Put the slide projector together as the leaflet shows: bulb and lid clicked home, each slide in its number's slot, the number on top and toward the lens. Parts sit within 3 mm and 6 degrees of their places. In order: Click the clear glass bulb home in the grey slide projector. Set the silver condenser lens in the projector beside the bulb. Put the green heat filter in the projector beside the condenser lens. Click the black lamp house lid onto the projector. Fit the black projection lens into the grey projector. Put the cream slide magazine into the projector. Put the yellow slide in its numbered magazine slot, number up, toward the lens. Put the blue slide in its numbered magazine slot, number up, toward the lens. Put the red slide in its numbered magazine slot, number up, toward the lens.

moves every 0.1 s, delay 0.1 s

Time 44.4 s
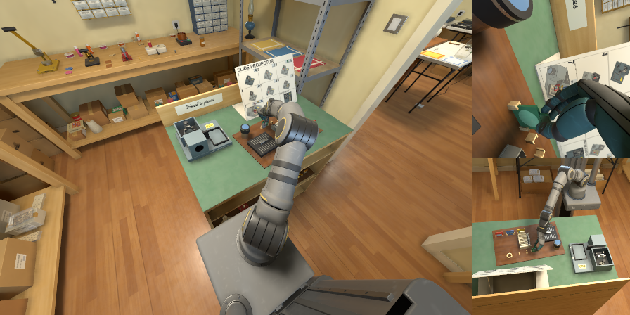C552 R541644430540587529441500581011t513528605i520551606m505552606e537572324

Rt500506500i500493500m500494500
Rt500506500i500493500m500494500
R500498500i500497499m500494500
R500494500t500505498i499496498m500499499
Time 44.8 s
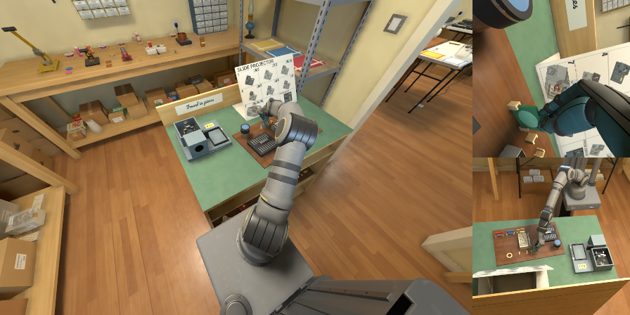C552 R541644430540587529441500581001t513532606i521545606m505546606e537572324

R500488500t501509496i499496498m500498498
R500480500t501510496m500499498
R499476500t501509497
R500475500
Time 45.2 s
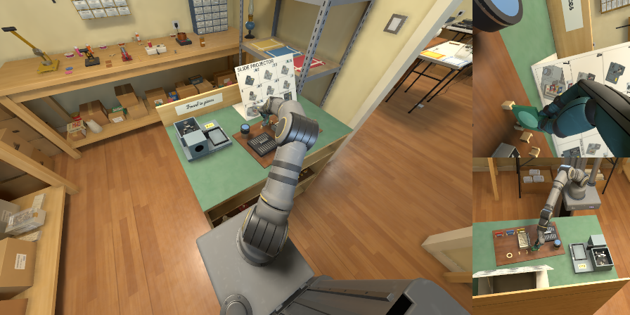C552 R541640430540587529441500581000t513531605i520543606m505545605e537570323

R500477500
R500484500
hold
Ri500499499m499497498
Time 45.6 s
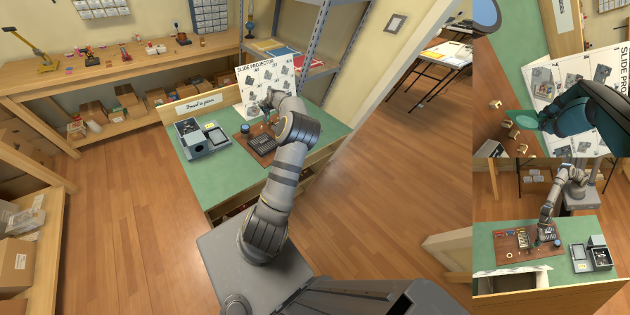C552 R541633430540587529441500581000t512531605i520542606m506546605e536568322

hold
hold
R498498488
R495497475
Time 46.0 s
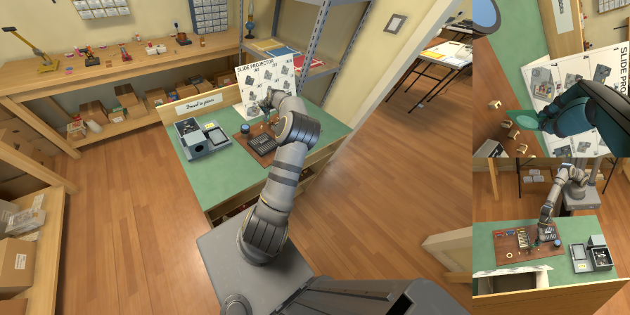C552 R541633430540587529441500581000t512531605i520542606m505546605e536568322

R493494460501501501500
R490493452501501502500
R489491448501502502500
R486488449501502502500
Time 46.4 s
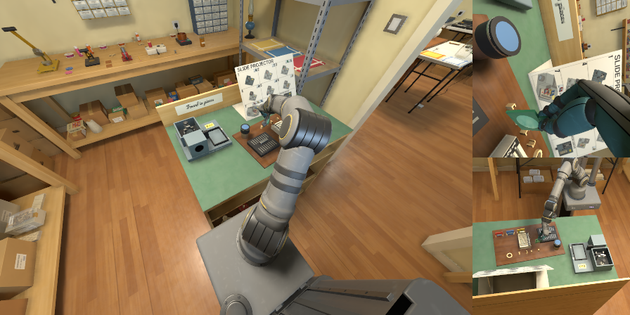C552 R539631417539587530442498582000t512531605i520542606m505546605e536560313

R480479454502502503500t503509497
R473470462503503505500
R464462474504503506500
R456458485505504506500
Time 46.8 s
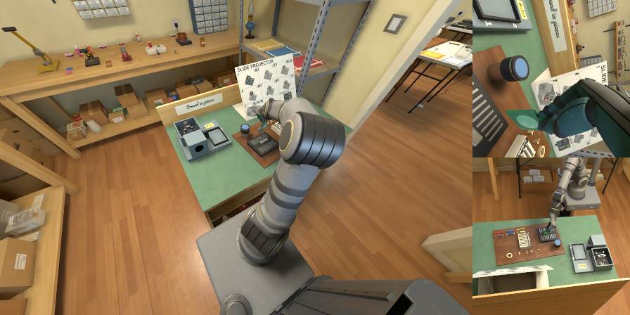C552 R532623402537587532445493583000t512531605i520542606m505546605e531551297

R447462492505504507500
R441471494505505507500
R441483494505504507500
R443492495505504506500
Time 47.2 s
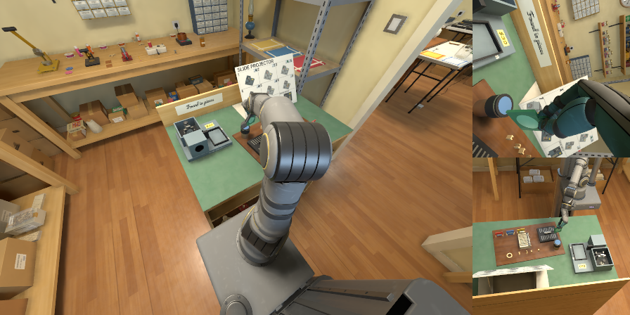C552 R514612399532588535450484585000t512531605i520542606m505546605e520547288

R442498495505504506500
R438500495505504506500
R434500494506504506500
R433499494507504506500
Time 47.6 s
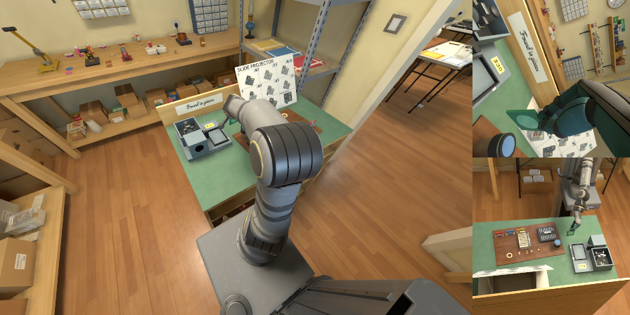C552 R494611397528588539455476586000t512531605i520542606m505546605e516546287

R433499494507505507500
R432499494507505507500e495506525
R432500494507505507500
R433501494507504507500
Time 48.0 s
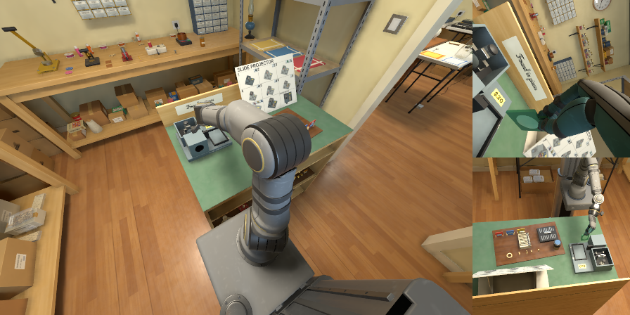C552 R471610395525586545462466586000t512532605i520542606m505546605e514548292

R437508494507504506500
R445519495506504506500
R457527496505503504500
R472530498504502503500t503509497i499498499m500498499
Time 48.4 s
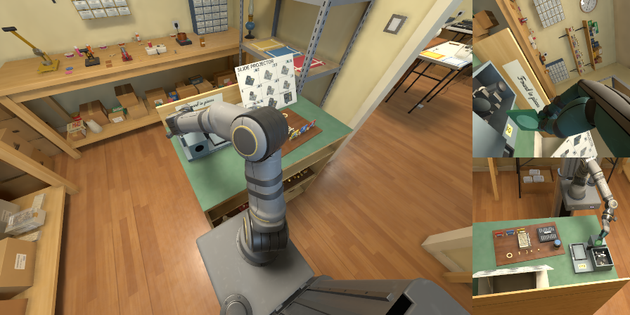C552 R450614393521584550469457585000t512532605i520543606m505546605e510552304

R485528499503501502500
R495527500502501502500
R499521500
R501513500
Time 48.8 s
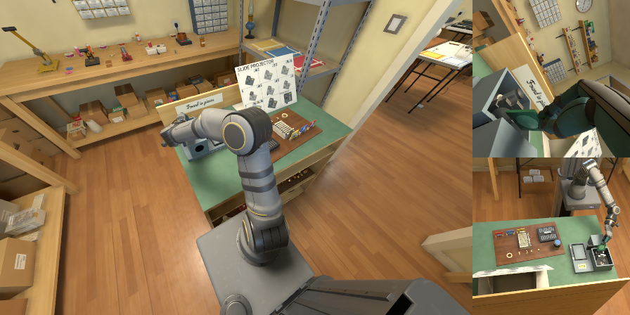C552 R444624392520583552472454584000t512532605i520542606m505546605e505558311

hold
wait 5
R501499501
hold
hold
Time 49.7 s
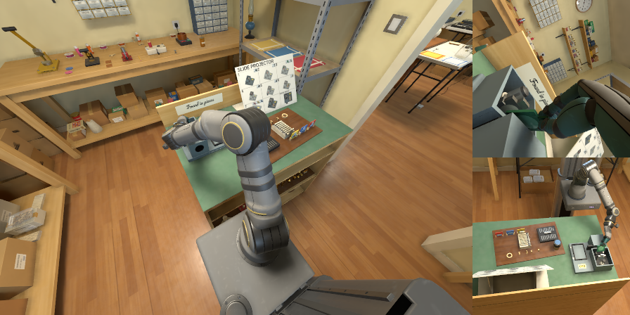C552 R444626392520583552472453584000t512532605i520542606m505546605e504559313

R501503501
R500506501500499500500
R500507501500498500500
R500506501
R502504502
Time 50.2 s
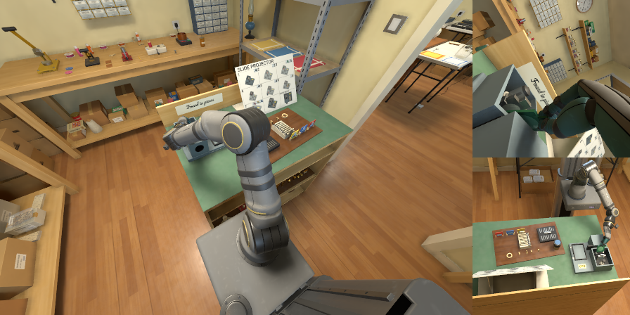C552 R444627393519583553471453584000t512532605i520543606m505546605e504559313

R503503502501500500500
R501502501502502497500
R498502499504503495500
R497501498503503495500
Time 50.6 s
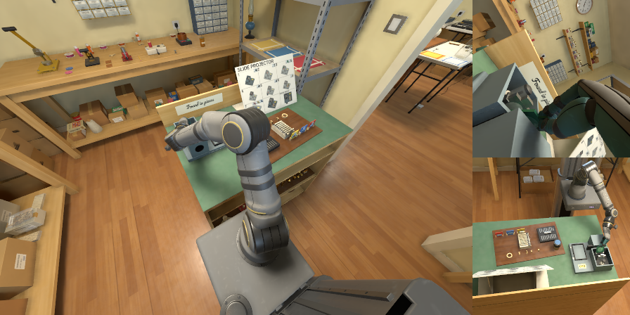C552 R445628393519582554471453583000t512532605i520542606m505546605e504559314

R498500498501502496500
R498499503494501495500
R496498507487500492500
R494497511482500490500
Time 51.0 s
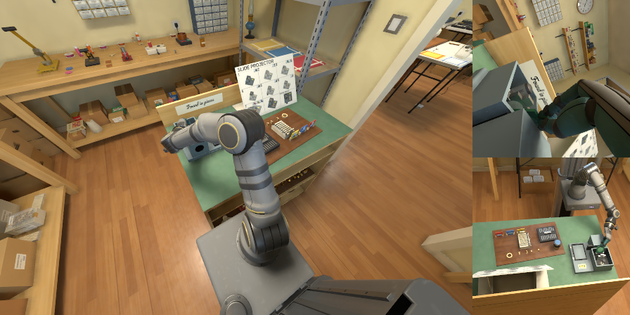C552 R444629393526580554470454583000t513532605i520543606m505546605e501561315

R493497513480499490500
R493499513480499490500
R493500512481499490500
R495501508487500493500
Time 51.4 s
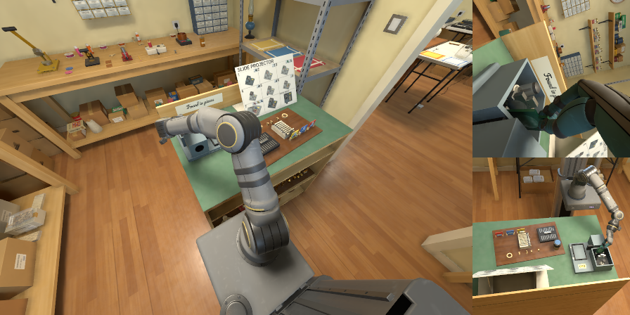C552 R442628396536586535466477591000t513532605i520543606m505546605e500565319

hold
hold
hold
R501500501500499500500
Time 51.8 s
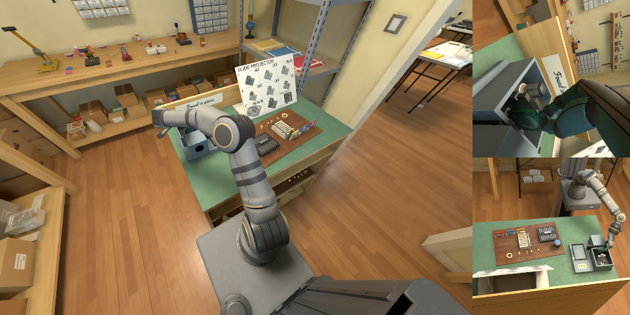C552 R441629398541588525465489593000t513532605i520543606m505546605e498569322

hold
hold
R500504500
R500510500
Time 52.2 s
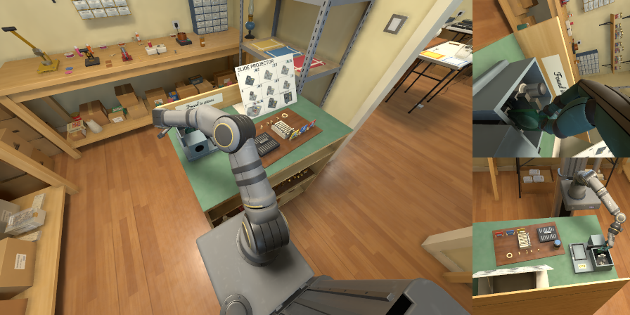C552 R441629398541588526464490593000t513532605i520543606m505546605e498569322

R500514500
R501514500e500506505
R501511500
R501509500
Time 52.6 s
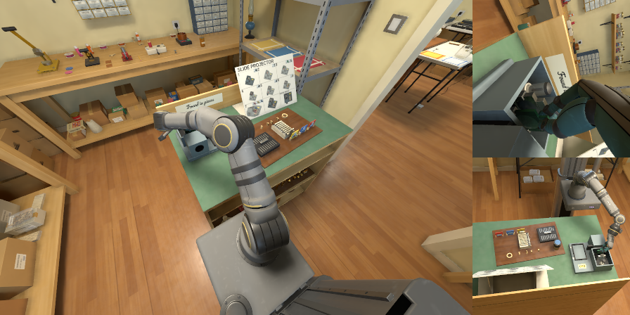C552 R441633398541588526464490593000t513532605i520543606m505546605e497570323

hold
hold
hold
hold
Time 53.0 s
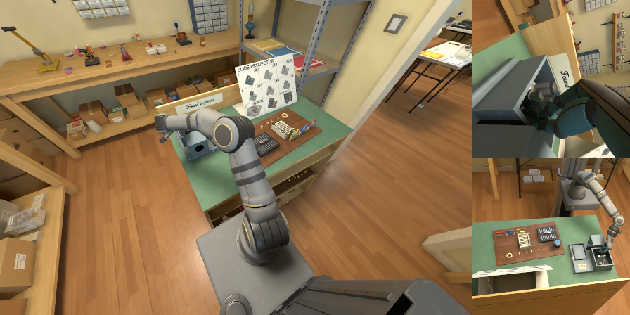C552 R441635398541588526464489593000t513532605i520543606m505546605e497571323

Rt501505499i500499500m500499500
Rt500499500i500501500m500499500
Rm500501500
Rt500498500i500501501m500502500
Rt500498500i500502501m500503500
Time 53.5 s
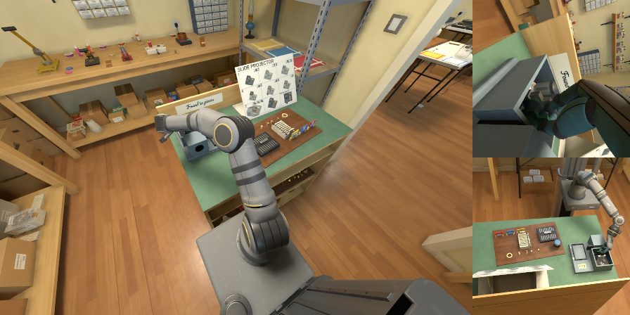C552 R441635398541588526464489593003t512530605i520544606m505547605e497571323

Rt500497500i499503500m500503500
Rt500496500i499508500m500505500
Rt501498500i500509500m500503500
Ri500506500
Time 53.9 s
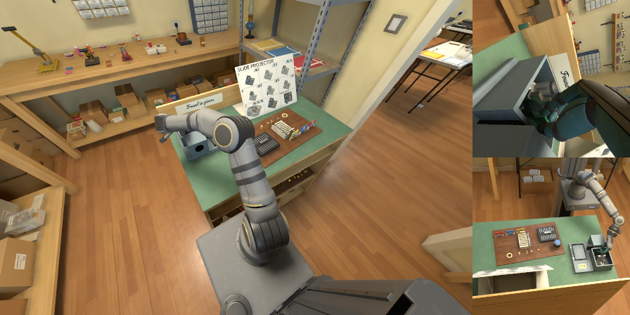C552 R441635398541588526464489593011t512527605i519549606m505551605e497571323

Ri500501499
hold
hold
R499496500
R496488498
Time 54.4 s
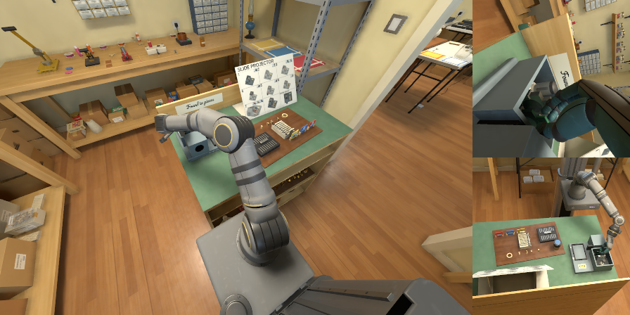C552 R441635398541588526464489593013t513527605i520552605m505552605e497571323

R493477496
R490467494
R489464493t500495500i500505500m500505500
R490465493t500490500i500510500m500510500
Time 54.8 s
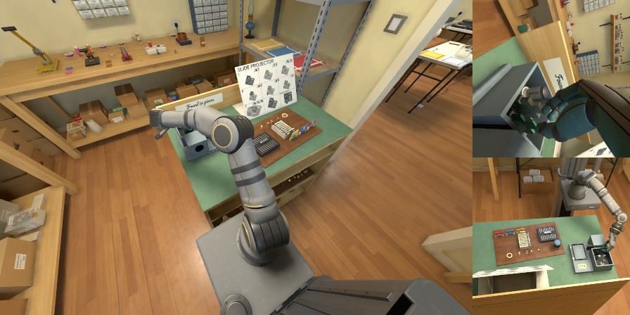C552 R438627396541588526464489593013t513526605i520552605m505552605e497569322

R493474495
R496485497m500505500
hold
hold
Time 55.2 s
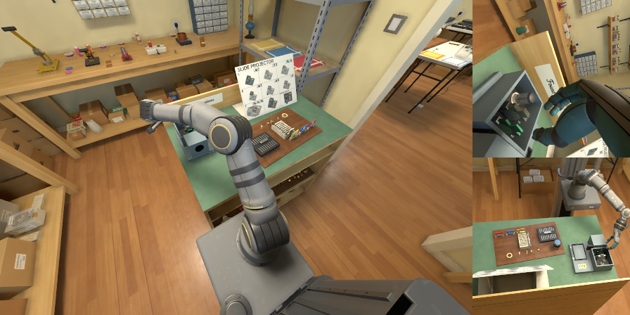C552 R436619394541588526464490593032t513517605i520561605m505561605e496568320

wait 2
R508496501499500502500
R519493501498499504500
R538494502495497508500e539477492
R554499502493496511500e551472485
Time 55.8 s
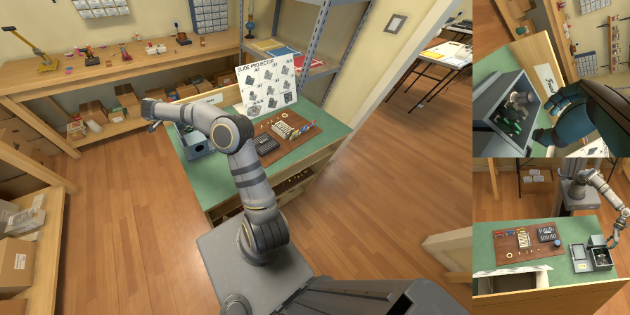C552 R438618395539588525464490593032t513517605i520562605m505561605e498566319

R566504503492495514500e557471478
R570506503492495514500e553475472
R572507503492495514500e549481472
R572508503491494514500
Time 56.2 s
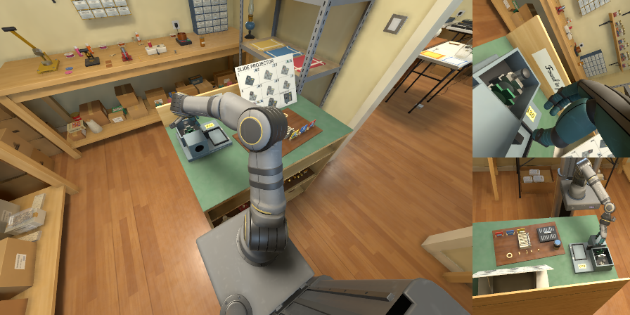C552 R457619395525595520460492591032t513517605i520562605m505561605e515557313

R572508504490494514500
R572508504490494515500
R572507505490495514500e567519496
R572507504491495514500
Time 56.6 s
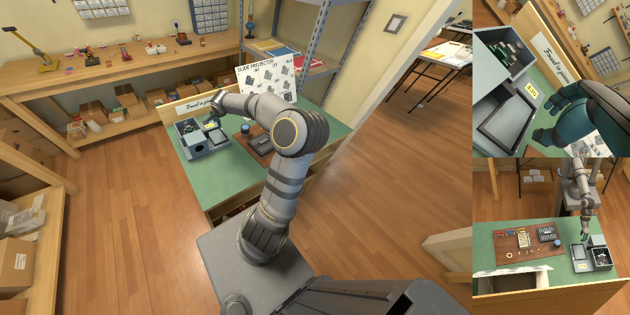C552 R480622396508599510455494589032t513517605i520562605m505561605e532554306

R572506505490495514500
R572507504490495514500
R572508504489494514500
R572509504489494513500
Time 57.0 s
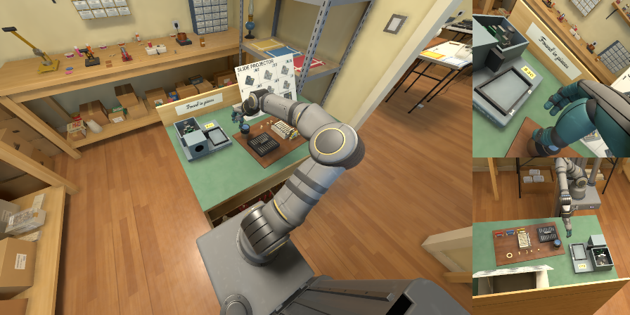C552 R504624397491600499451496587032t513517605i520562605m505561605e555566305

R571509504489494513500
R569510504490495512500e524545509
R562512503490495512500
R552516501491496510500
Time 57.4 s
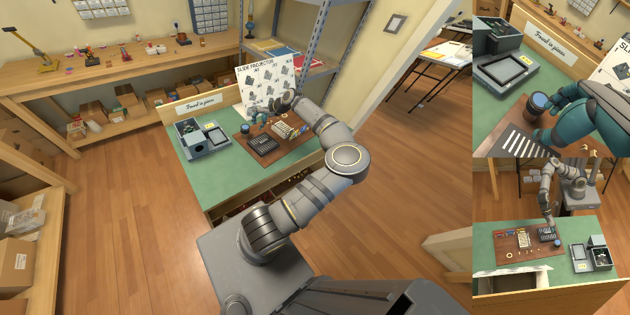C552 R528627397476596486446499584032t513517605i520562605m505561605e568581306

R530521498493497507500
R510524495496498504500
R498518496
hold
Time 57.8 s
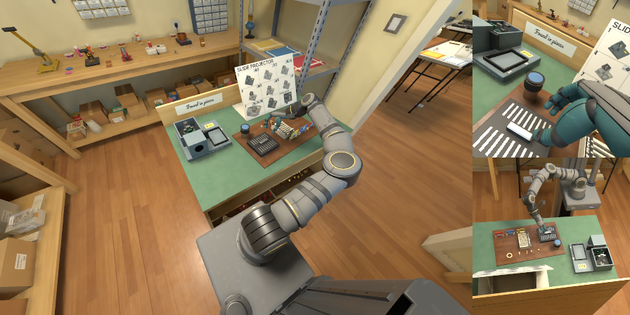C552 R540633396467592477442500582032t513517605i520562605m505561605e570591309

hold
R499500500
hold
R499501500
R496508497
